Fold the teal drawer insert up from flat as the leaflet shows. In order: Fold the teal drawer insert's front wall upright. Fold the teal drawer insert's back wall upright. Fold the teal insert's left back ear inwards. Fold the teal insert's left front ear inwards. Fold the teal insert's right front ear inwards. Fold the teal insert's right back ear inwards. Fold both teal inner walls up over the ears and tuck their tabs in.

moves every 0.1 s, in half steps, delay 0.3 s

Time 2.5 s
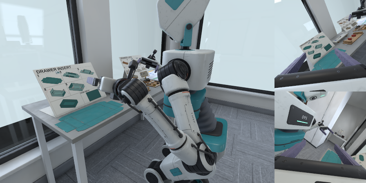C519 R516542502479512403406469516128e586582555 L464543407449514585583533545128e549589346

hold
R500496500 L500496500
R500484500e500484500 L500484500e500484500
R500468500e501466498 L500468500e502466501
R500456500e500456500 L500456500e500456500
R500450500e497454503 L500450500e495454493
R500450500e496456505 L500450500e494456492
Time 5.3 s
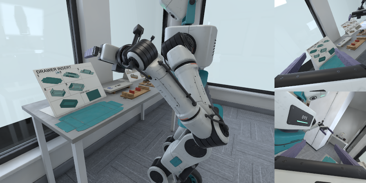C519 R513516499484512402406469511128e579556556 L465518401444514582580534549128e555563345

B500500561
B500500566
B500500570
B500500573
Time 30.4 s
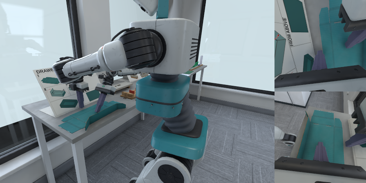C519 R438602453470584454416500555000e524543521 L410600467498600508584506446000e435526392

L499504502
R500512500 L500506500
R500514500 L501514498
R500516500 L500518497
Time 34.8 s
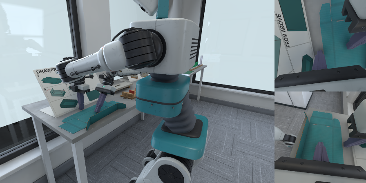C519 R438602453469582452416500554000e525544521 L410603466495600504585506447000e435527392

L509504492
L507504495
hold
hold
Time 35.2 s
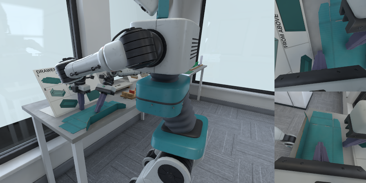C519 R438602453468582451416500554000e525544521 L411604465494600504585507447000e434528391

L508502494
L511496493
L512492492
L514490493
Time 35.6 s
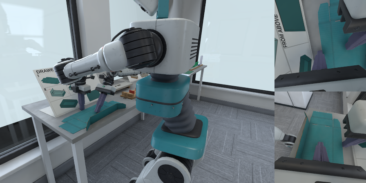C519 R438602453469581451416500554000e525544521 L411604465493600505585508447000e434528390

L514488493
L516486493
L516486493
L516488493
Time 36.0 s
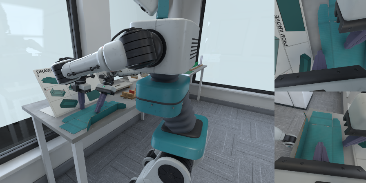C519 R438602453469581451416500554000e525544521 L412602464493600505585509448000e433527388

L514494493
L511498496
hold
hold
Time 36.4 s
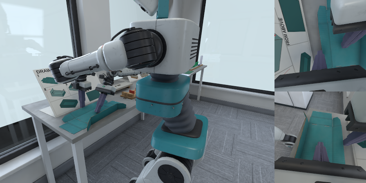C519 R438602453469581451416500554000e525544521 L413598463493600505585509448000e432526387

hold
R499522502 L492508506497500495500
R500520500 L478516513495500493500
L475528511497500495500
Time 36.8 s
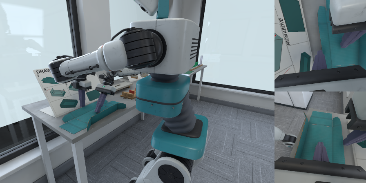C519 R438602453469581451416500554000e525544521 L413597463493600505585508448000e432525386

L485536503498500496500
L500528494
L512512492
L511500493
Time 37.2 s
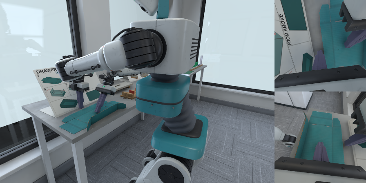C519 R438602453469582451416500554000e525544521 L410602465497600502585504447000e434525392

L505492494
L506488492
L509484492
L509482489500502497500
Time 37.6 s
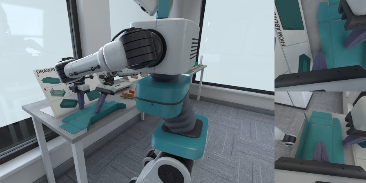C519 R438602453469582451416500554000e525544521 L412603464497600502585504447000e434527391

L512480486502502494500
L512480479510500485500
L512482473517500477500
L511486468522502477500
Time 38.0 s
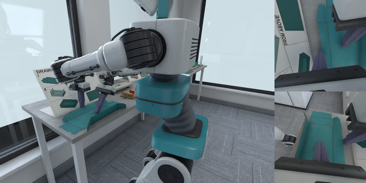C519 R438602452469581451416500554000e525544521 L413600463497600503585504447000e432526388

L514488465522502480500
L518490463520500483500
L521494466517500486500
L523504473511500491500
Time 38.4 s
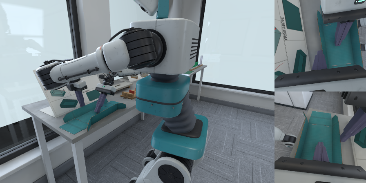C519 R438602452469581451416500554000e525544521 L416595457511598519585501447000e428528374

L525514477
L523522482
L516526484
L509530489
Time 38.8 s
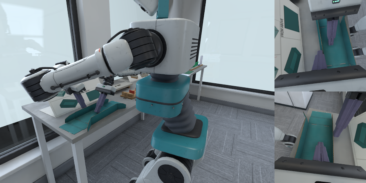C519 R438602452468581451416500554000e525544521 L421594451518594530585501447000e427532359

L506532492
L502534494
L500534497
hold
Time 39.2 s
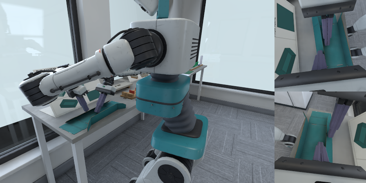C519 R438602452468581451416500554000e525544521 L425597449518594530585500447000e428534355

L497528497
hold
hold
hold
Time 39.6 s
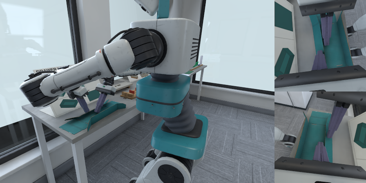C519 R438602452468581451416499554000e525544521 L425599449519594530585500447000e428535355

hold
hold
hold
hold
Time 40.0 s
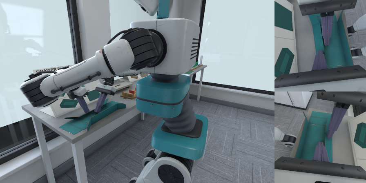C519 R438602452468581451416499554000e525544521 L425599449519594530585500447000e428535355

hold
hold
hold
hold
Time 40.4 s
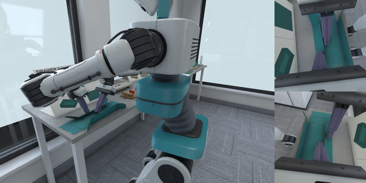C519 R438602452468581451416499554000e525544521 L425599449519594530585500447000e428535355

hold
hold
hold
hold
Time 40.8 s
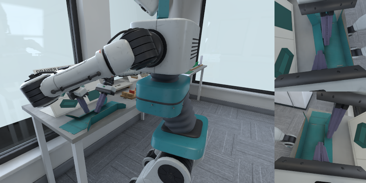C519 R438602452468581451416500554000e525544521 L425600449519594530585499447000e428535355

hold
hold
hold
hold
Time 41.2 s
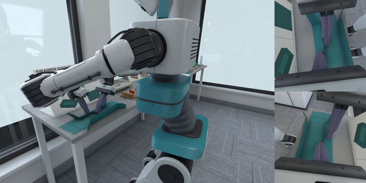C519 R438602452468581451416500554000e525544521 L426600449519594530585499447000e428535355

hold
hold
hold
hold
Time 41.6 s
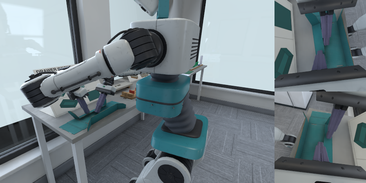C519 R438602452468581451416500554000e525544521 L426600449519594529585499447000e428535355

hold
R502516501 L487490500499498502500
R500512500 L478470505499496502500
L468468513
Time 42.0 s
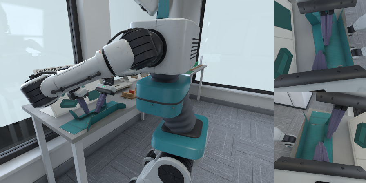C519 R438602452468581451416500554000e525544521 L426600449519594529585499447000e428535355

L463476522500498503500
L448490527507494511500
L437500525511490517500
L443508499507484514500
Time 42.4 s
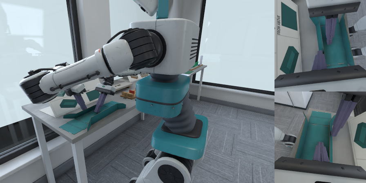C519 R438602452469582452416500554000e525544521 L420595450518594529586499449000e427533357

L454512471501476508500
L460514458499472504500
L461512456499472502500
L460512458499472502500
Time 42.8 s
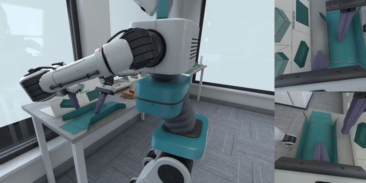C519 R438602452469582452416500554000e525544521 L408595452506594534590510458000e427532358

L461512459497474503500
L477508475
L492504494498496499500
hold
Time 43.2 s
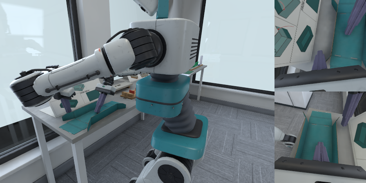C519 R438602452469582452416500554000e525544521 L400597442496594534597511478000e427532349

L500502500
L501502493
L511506459500494500500
L525510427500488497500
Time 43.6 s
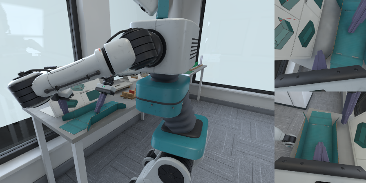C519 R438602452469582452416500554000e525544521 L398598440495594533598511482000e427532347

L547512429502486494500
L564512455501486493500
L568510482500486494500
L563508506500486494500
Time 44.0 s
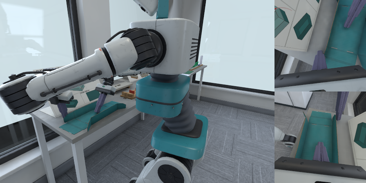C519 R438602452469582452416500554000e525544521 L402599429494594533599510488000e429532338

L554506532501486493500
L544504550501486493500
L526502556500486494500
L508500556500486494500
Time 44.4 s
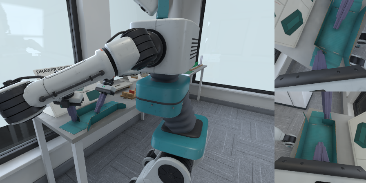C519 R438602452469582452416500554000e525544521 L417601427494594533600507500000e432533330

L497500544500486494500
L491500529502486494500
L491500514502486494500
L496502499501486496500
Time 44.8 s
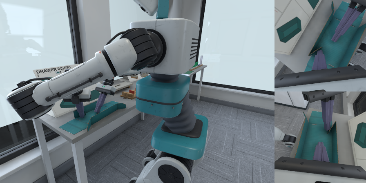C519 R438602452469582452416500554000e525544521 L421601439495594532599502511000e430537341

L502502467501486496500
L502500436501486496500
L484500429501486496500
L469496437500486494500
